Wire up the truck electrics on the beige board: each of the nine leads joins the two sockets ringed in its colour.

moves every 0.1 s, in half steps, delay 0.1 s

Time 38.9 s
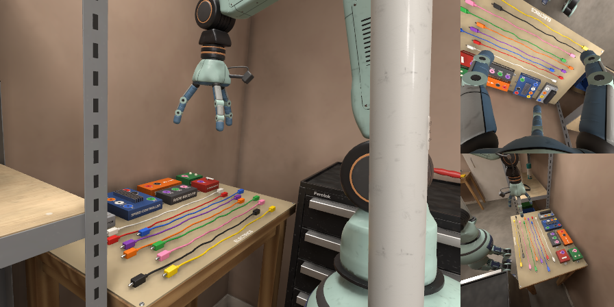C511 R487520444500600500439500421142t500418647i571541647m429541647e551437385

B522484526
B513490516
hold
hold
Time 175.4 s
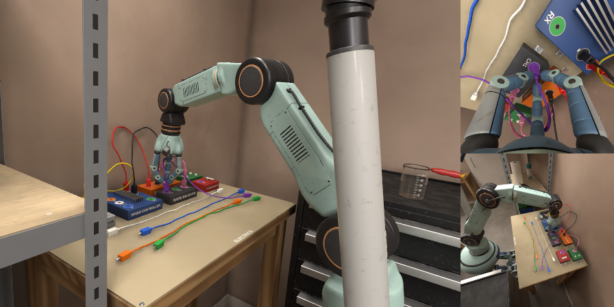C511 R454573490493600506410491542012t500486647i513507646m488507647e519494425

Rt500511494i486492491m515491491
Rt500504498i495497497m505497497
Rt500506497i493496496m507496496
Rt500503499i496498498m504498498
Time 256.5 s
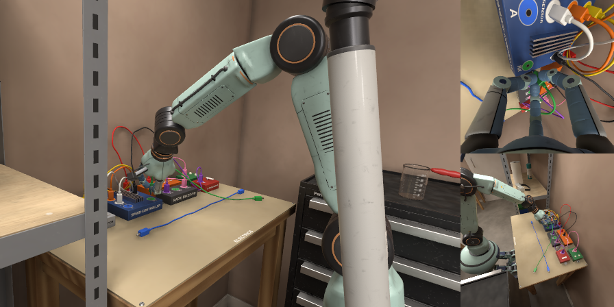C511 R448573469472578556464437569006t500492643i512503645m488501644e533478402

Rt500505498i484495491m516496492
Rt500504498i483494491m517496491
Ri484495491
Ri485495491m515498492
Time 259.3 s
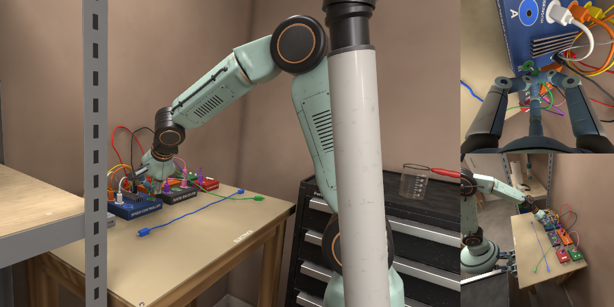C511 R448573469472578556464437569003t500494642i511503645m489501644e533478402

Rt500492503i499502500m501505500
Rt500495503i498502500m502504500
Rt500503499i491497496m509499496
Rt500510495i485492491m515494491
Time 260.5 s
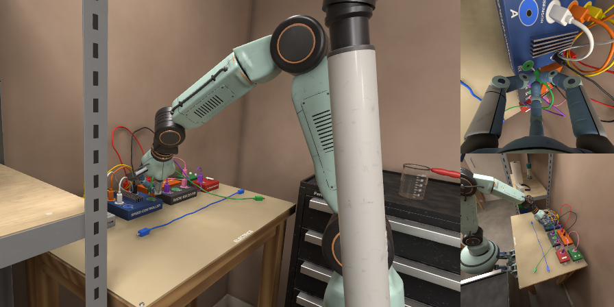C511 R448573469472578556464437569009t500488645i512506645m489504645e533478402

Rt500510495i484491491
Ri484493491
Rt500501500i489496494m511500495
Rt500494503i497501499m503504500
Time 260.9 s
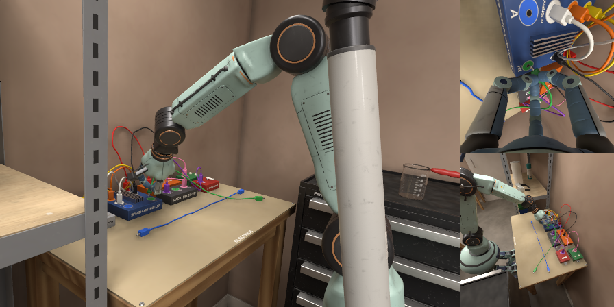C511 R448573469472578556464437569003t500494642i511504645m489500644e533478402

Rt500493503i499502500m501505501
Rm502505500
R501502498505500504500t500503498i491496495m509499496
R506506492517500511500t500510495i485492490m515494491
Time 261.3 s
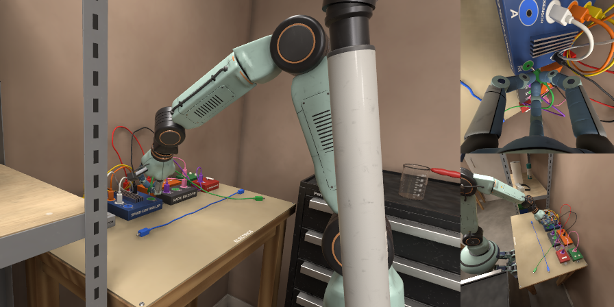C511 R448573469472578556464437569009t500488645i511506645m489504645e533478402

R509506486524500515500t500510495i484492490m515493491
R506504487521500512500i484493490
R501506493514500509500t500499500i490497495m509500496
R498508496t500493504i499502500m501505501
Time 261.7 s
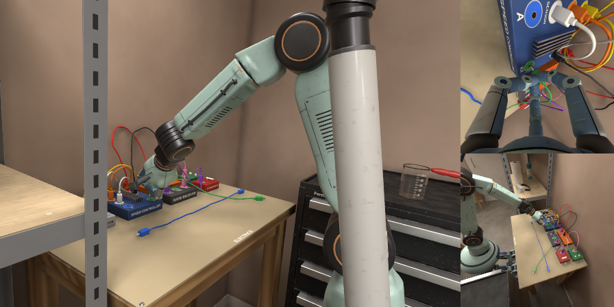C511 R449574467466567566470425560003t500494642i511504645m489500644e534477400

R500510497
R500510500t500497502i497500499m503504500
R499510502t500505497i490495494m510498495
R499508502t500511494i484492490m516493490
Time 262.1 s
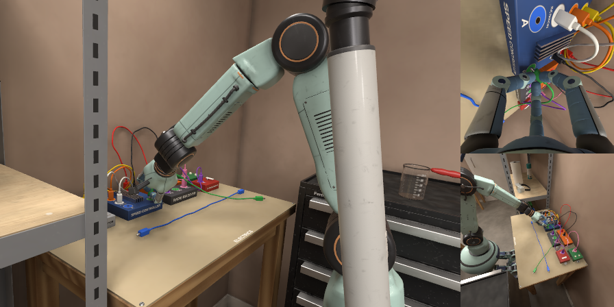C511 R449575467465564568472423558009t500488645i511506645m489504645e532478401

R502508501i484492490
R502508501t500505497
R499508502m515497492
hold
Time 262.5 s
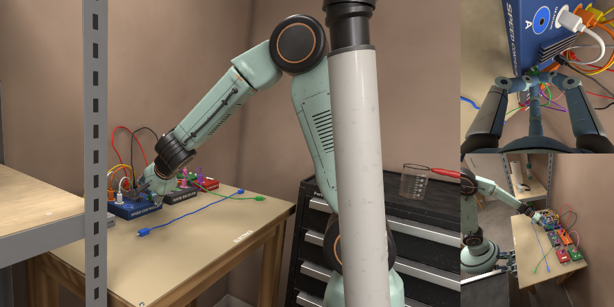C511 R449577467465564568472423558003t500495642i510505645m489500644e531478401

hold
hold
hold
hold
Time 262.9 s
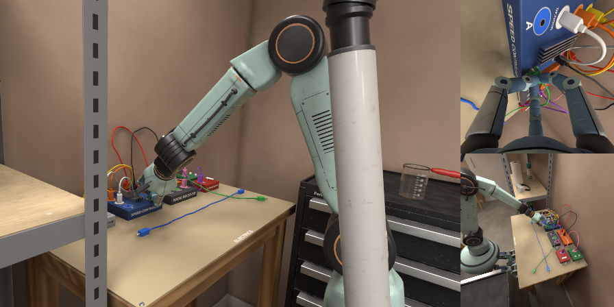C511 R449577467465564568472423557003t500495641i509506645m489500644e531478401

hold
R499502502
R497502503
hold
hold
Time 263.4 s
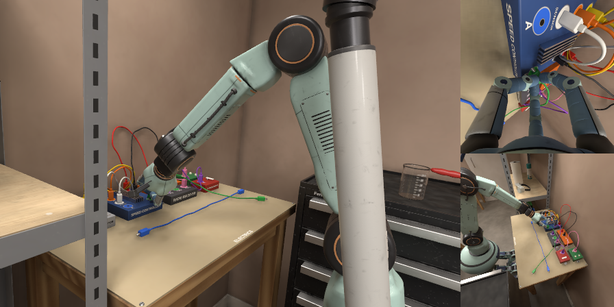C511 R449577467465564568472423558003t500495641i510506645m489500644e531479401

R501502498
R504502495
hold
hold
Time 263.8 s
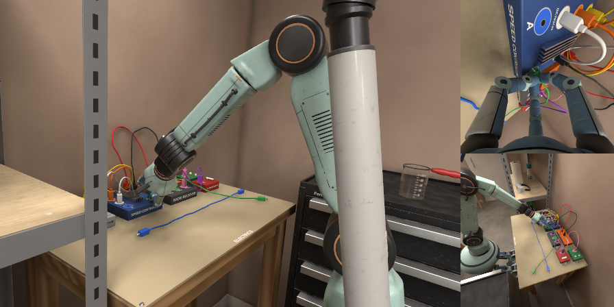C511 R449577467465564568472423557003t500495641i509507645m489500644e531478401

R499502502
hold
R499502502
hold
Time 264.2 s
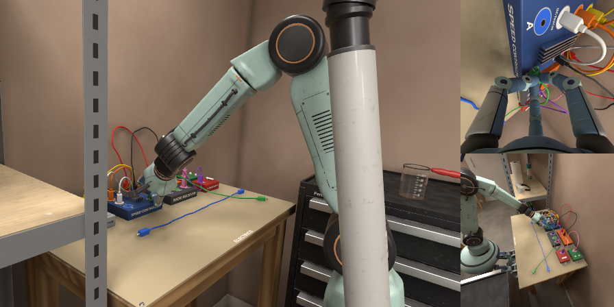C511 R449577467465564568472423557003t500495641i509507645m489500644e531478401

hold
R502502501
R503502503
hold
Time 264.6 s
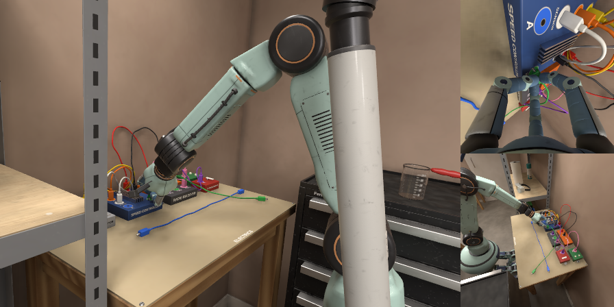C511 R449577467465564568472423558003t500495641i509507645m489500644e531478401

hold
R497502500
R494502498
hold
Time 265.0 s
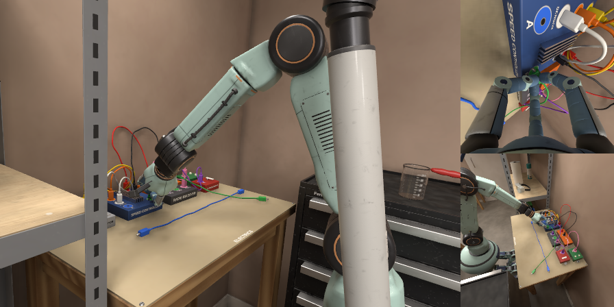C511 R449577467465564568472423558003t500495641i509506645m489500644e531478401

hold
hold
R502502501
hold
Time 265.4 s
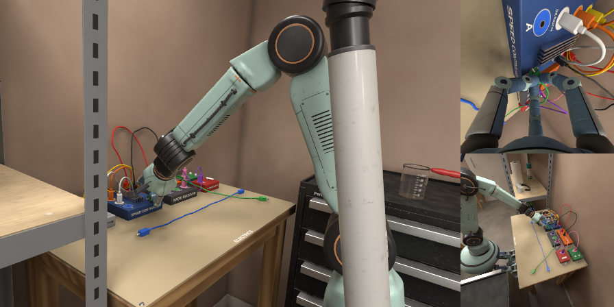C511 R449577467465564568472423558003t500495641i509507645m489499644e531479401

hold
hold
R500492500
R501484498
R501480498
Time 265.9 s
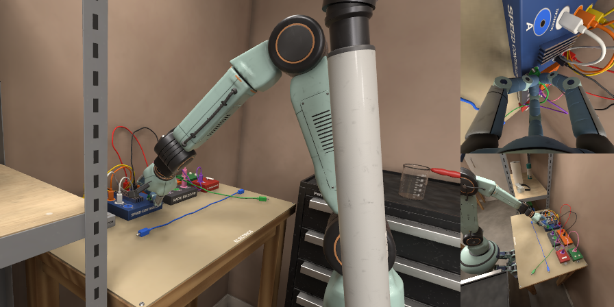C511 R449577467465564568472423558002t500494641i509506645m489499644e532478401

R500484500
R499490502
hold
R500498500
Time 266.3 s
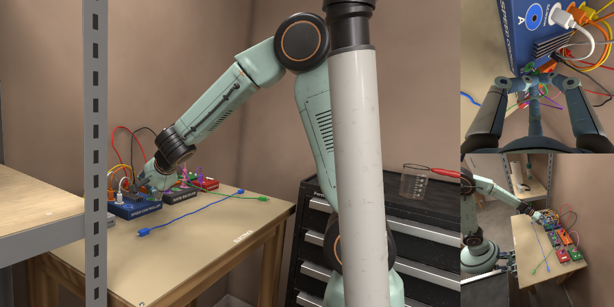C511 R449574467465564568472423558002t500494641i509506644m489499643e534477400

hold
hold
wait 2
R497500503504500485500
R495502506506498471500
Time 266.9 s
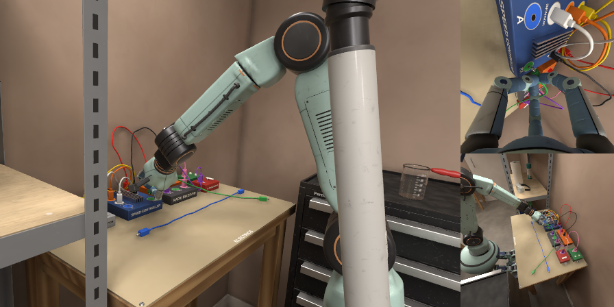C511 R449573467465564568472423558002t500494641i509506644m489499643e534477400

R493502505503498471500
R496502502502500478500
R499506502
R500510500
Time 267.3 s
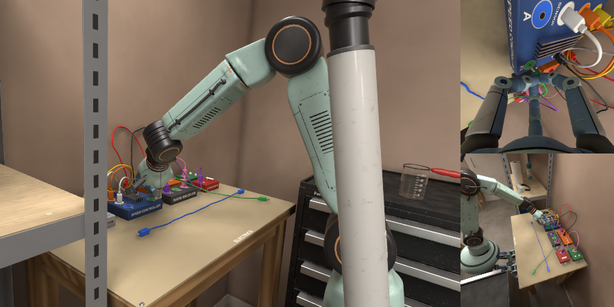C511 R448574468477568570457429555002t500494641i509506644m489499643e529479401

R500510500500500500500
R500510500
R500508500
R499508502
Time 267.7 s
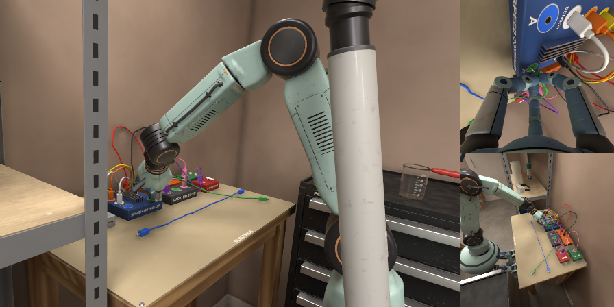C511 R448576468478568570456429555002t500494641i509506644m489499643e528480402

R499508502
R500508503
hold
hold
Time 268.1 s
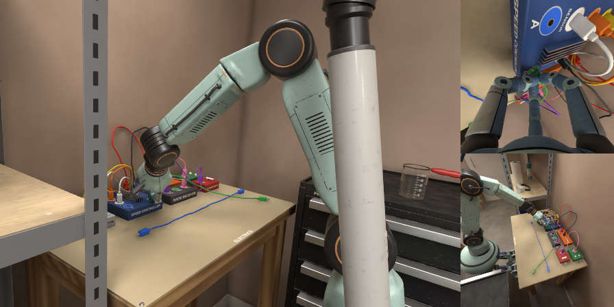C511 R448577468478568570456429555002t500495641i509507644m489499644e527481402

hold
hold
R500502500t500502499i489492492m512497493
R500500500t500495502i497496497m504501498
Rt500487505i506502501m495507502
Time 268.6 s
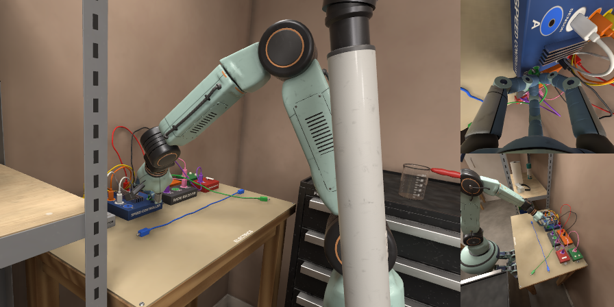C511 R448577468478568570456429555002t500495641i509507644m489499644e527481402

Rt500485505i509504502m492509503
Rt500485506i510505503m492509503
Rt500489504i506503502m496507502
Rt500497501m499504501
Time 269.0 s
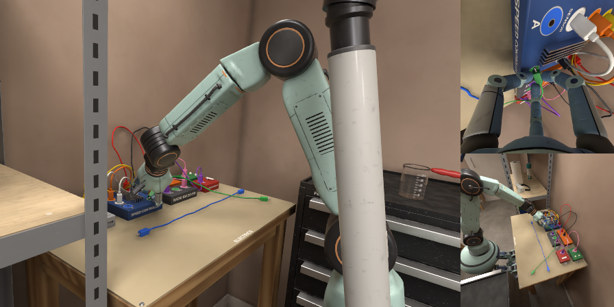C511 R448577468478568570456429555021t500481646i515509646m483506646e527481402

R502498501497500500500
R501490506478502495500
R498478509459504490500
R494476511449504489500
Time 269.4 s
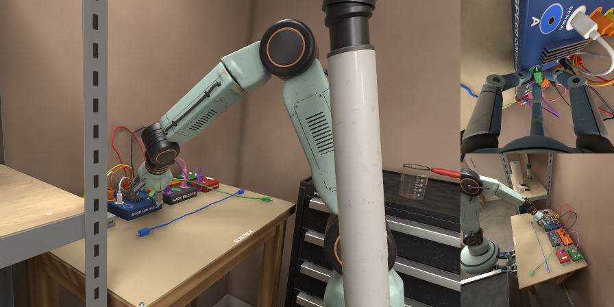C511 R449577468480573565456434560026t500479647i518510647m482510647e528480402

R493482512444504490500t500501500
R493486512439504489500t500505500i496497500m505498500
R493490512439502489500
R494494511446502490500t500505500i495497500m505497500
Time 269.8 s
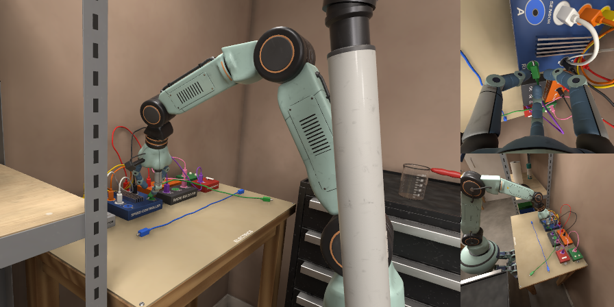C511 R448573470488594531454468583024t500480647i517510647m483510647e525483409

R496498505467500493500t500505500i495498500m505497500
R497500500488500498500t500505500i495498500m505497500
Ri497499500m502499500
Rt500509496i489494494m511494494
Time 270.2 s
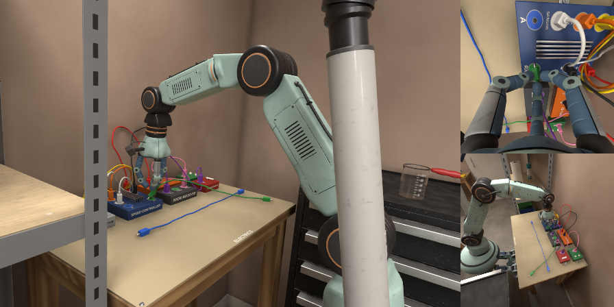C511 R447572471493600505454492588011t500486647i512507647m489507647e519489416

Rt500502499i497498499m503498499
Rt500508496i490494494m511494494
R503500497t500505497m508495495
R503502497t500498501i501501501m499501501
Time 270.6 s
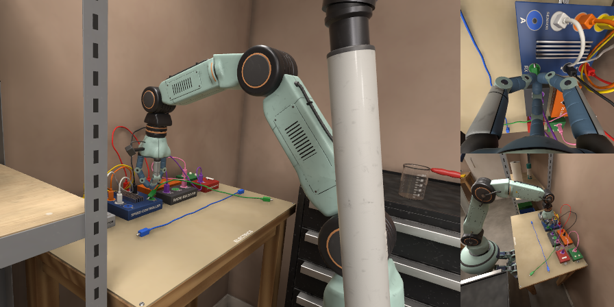C511 R447572471493600505454492588000t500491645i507504645m493504645e519489416

R503504497t500498502i502502502m497502502
R503506497i502502502
R501510498
R500512500
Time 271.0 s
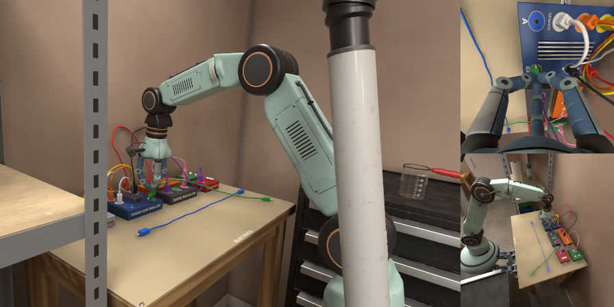C511 R447573470493600506454492588004t500490647i508505646m492505646e520489416

R499516502
R499516502
R499514502
R497510500
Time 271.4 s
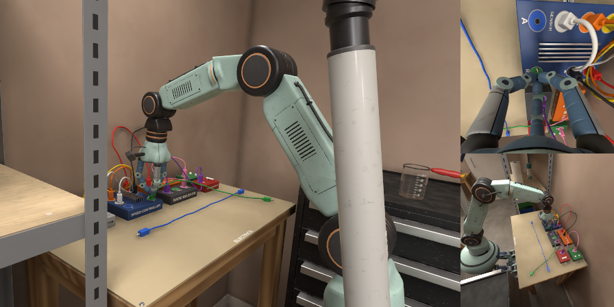C511 R447576470493600506454492588004t500490647i508505647m492505647e519489416

R500500500
R501490498i501500500
R501482498m498501501
R501480498t500493500i506503500m493504501
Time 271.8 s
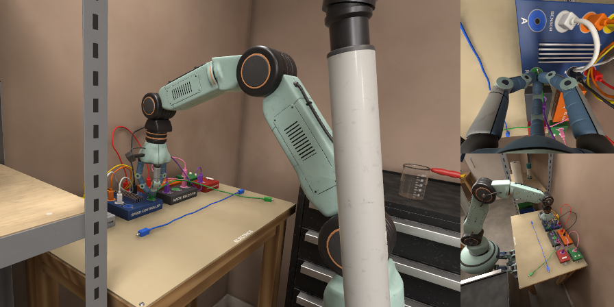C511 R447575470493600506454492588004t500490647i509505647m492505646e519489416

R500486500t500491500i508504500m492504500
R499492502i507504500
Rm496502500
hold
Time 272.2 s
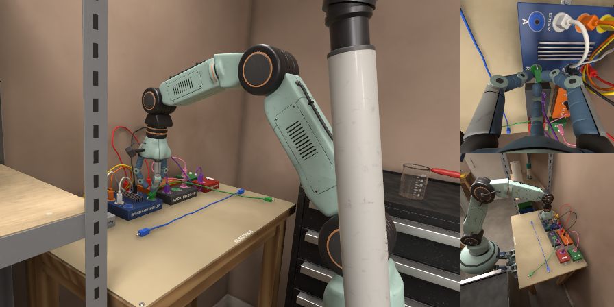C511 R447573470493600506454492588019t500482647i515508646m485508647e520489416

hold
hold
hold
R502490501493512496500
R502478504485524493500
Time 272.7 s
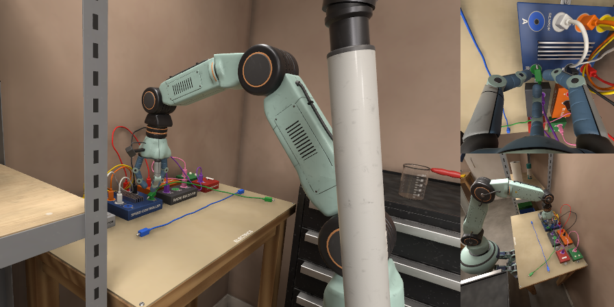C511 R447572470493600505455493589022t500481647i516509646m484509647e520489416

R501472511479536491500
R502470517472546490500
R507472523466554491500
R508474528461560494500
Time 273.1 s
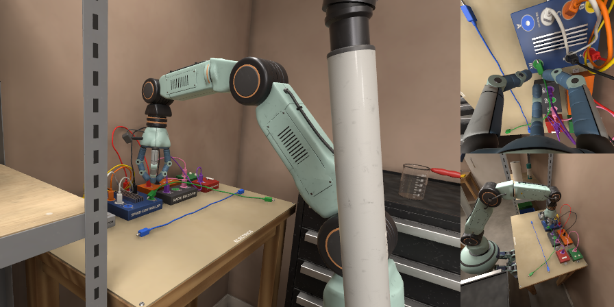C511 R448566472499599488483512598022t500481647i516509646m484509647e516494422

R510484532460560498500
R512496530462558502500
R508512519468548505500
R505526507475538505500
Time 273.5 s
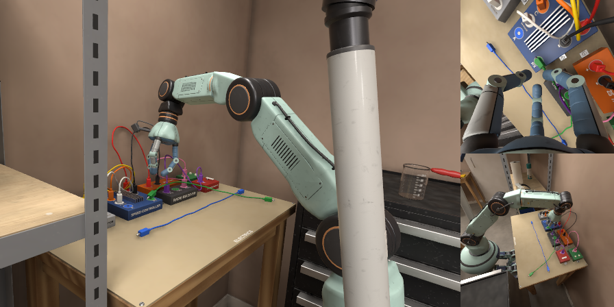C511 R450563478489592463525539589022t500481647i516509646m484509647e514504434

R501532498486524504500
R498526496495510503500
R498516499499504502500
R500506500
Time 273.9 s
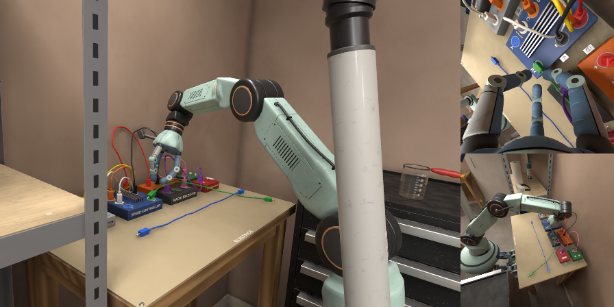C511 R450569477480588457537548580022t500481647i516509646m484509647e516504437

hold
hold
hold
R494508492
R490516484501500498500
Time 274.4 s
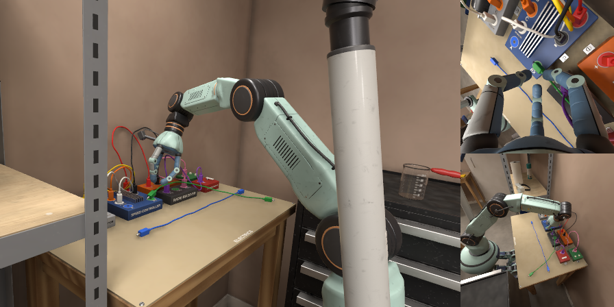C511 R450569477480588457537548580022t500481647i516509646m484509647e517504437

R491520482
R491524485503500500500
R493522489
R497520495
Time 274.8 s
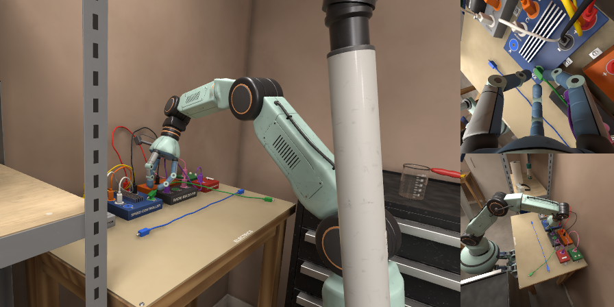C511 R448574474480589458537547580022t500481647i516509646m484509647e516503435

R500516497
R498512499t500505500i496498500m504498500
R498506499
R500504500t500501500i499500500m502499500
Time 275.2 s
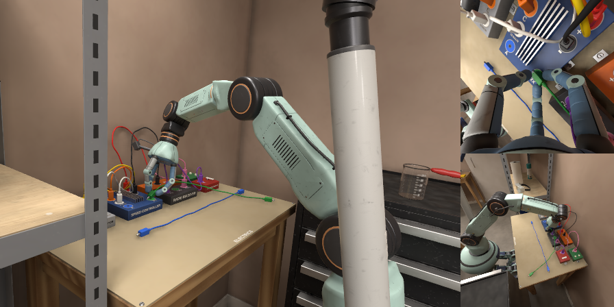C511 R447577473480589458537546580021t500482647i516509647m484509647e515503435

Rt500504498i494497497m507496497
Rt500508496i489494494m511494494
Rt500513494i484491491m516491490
Rt500511494i482491490m518491489
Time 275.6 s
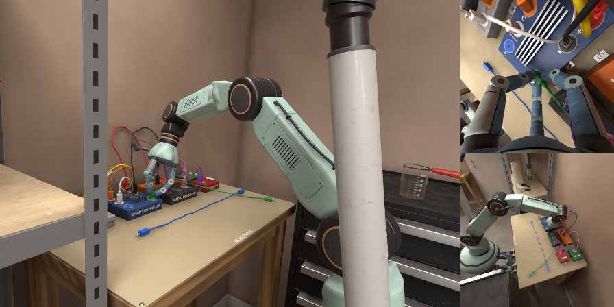C511 R447578473480589458537546580012t500488645i513507646m487506646e515504435

Ri482492489
hold
Rt500506497i482493490m518494490
hold
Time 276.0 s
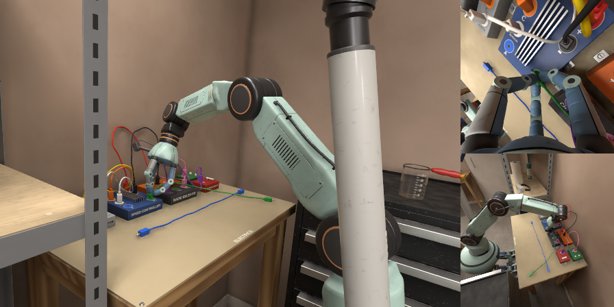C511 R447578473480589458537546580007t500492643i512504645m488503645e515504435

hold
R500496500i482494490
R500490500m518495490
R501474498501498498500
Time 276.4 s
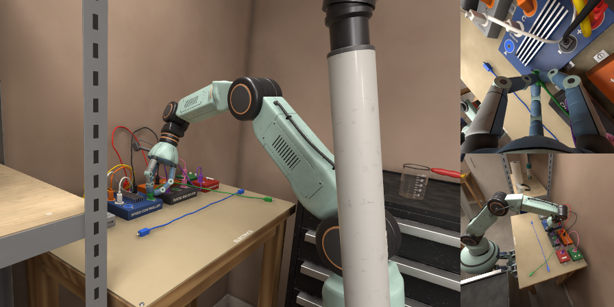C511 R447578473480589458537546580007t500492643i512504645m488503645e515504435

R501460496504496498500m519495490
R499460494515488494500
R499466492527476489500
R501470486539468488500m519495489
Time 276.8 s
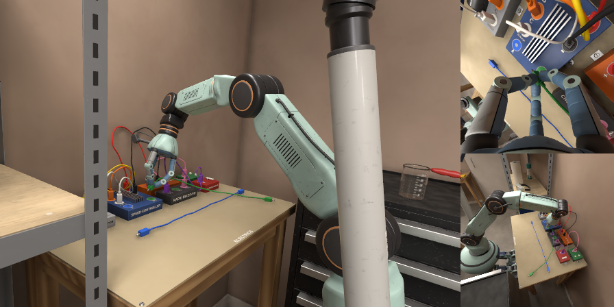C511 R448571473484591462535541584007t500492643i512505645m488504645e515501432

R504474480543464489500i481494489
R506480474546464491500
R507490472549464494500t500505497i481495489
R508500471549462496500
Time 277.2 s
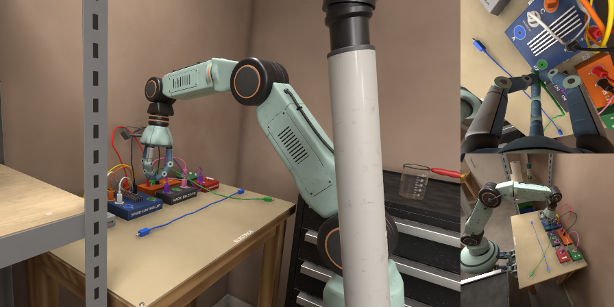C511 R449565469498599490513510599006t500492643i512505645m488504645e517493421

R510506472547464500500
R510510472546464504500m520496489
R510514475546464507500
R508520484545464511500
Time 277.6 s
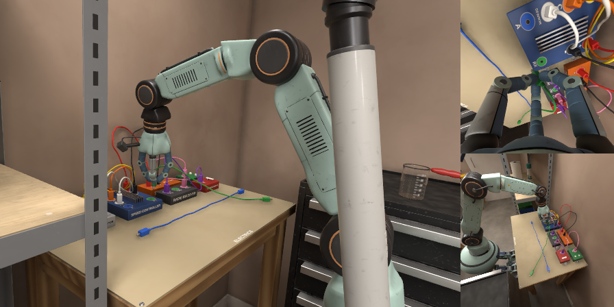C511 R451566464496597525486474596006t500492643i512505645m488504645e526482407

R502524494543466514500
R495522506538468513500
R490516515530474511500i480495489
R489512522516484508500
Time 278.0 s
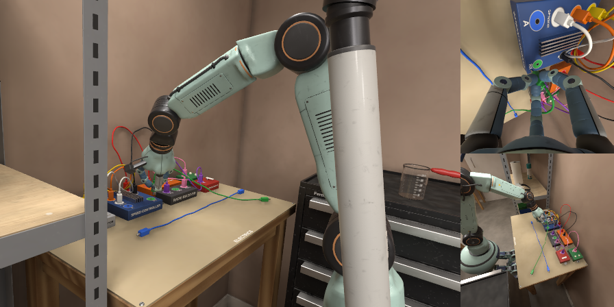C511 R451570464478583551467444576006t500492643i512505645m488504645e534477401

R488510524m520496489
R490506518502498501500
R494502511t500504498
hold
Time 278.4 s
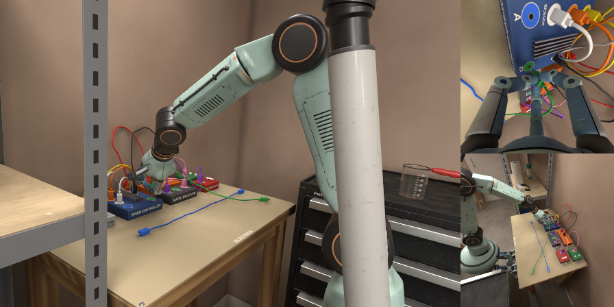C511 R448573468471578556464437569006t500493643i512505645m488504645e533478402

Rm521496488
Ri480495488
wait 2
R502508501503500497500
R502514501505500494500m521497488
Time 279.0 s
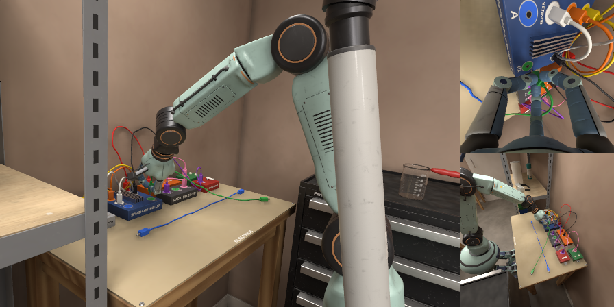C511 R448573469471578556464437569006t500492643i512505645m488504645e533478402

R500516500502500494500t500503498
R501512498m521497489
R503510500m520497489
R500510500t500503499
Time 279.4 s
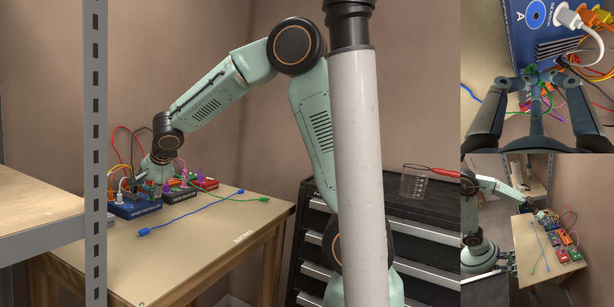C511 R448576469474578557462437568007t500492643i512505645m488504645e531479403

R499510502
R499510502i480495489
R500510503
R500512503
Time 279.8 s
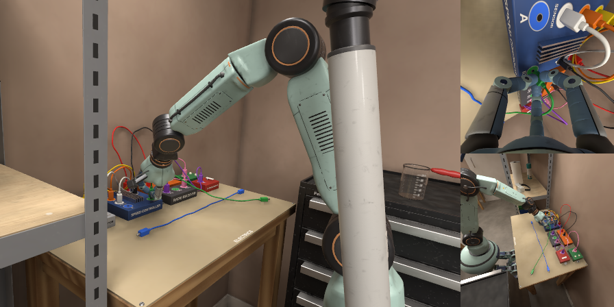C511 R448577469473578557462437568007t500493643i512506645m488505645e530479403

Rt500502499
Rm521496488
hold
hold
R500504500t500501500i489497495m511497495
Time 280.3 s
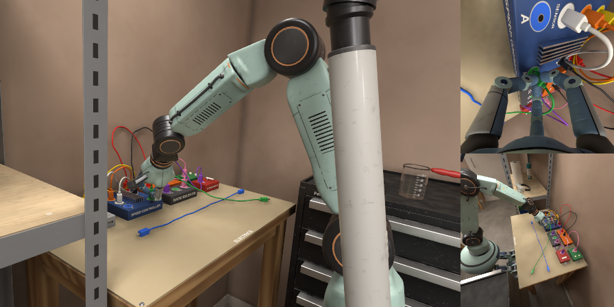C511 R448578469473577557462437568007t500493643i512507645m488506645e530479403

R502500501t500499500i499500500m500500501
R502500501t500498500i502501500m498501500
Rt500496500i503502500m497502500
Rt500496500i503502499m497502499
